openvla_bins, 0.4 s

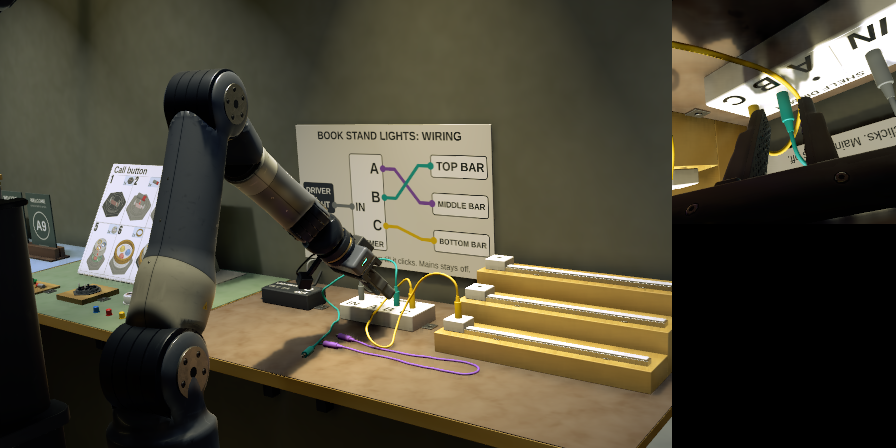R 86 123 1522, 63 60 50, -54 -13 83, 26. Base. Camera 497, -7 -98 -20

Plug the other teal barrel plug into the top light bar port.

89 102 92 105 90 147 61 128 128 128
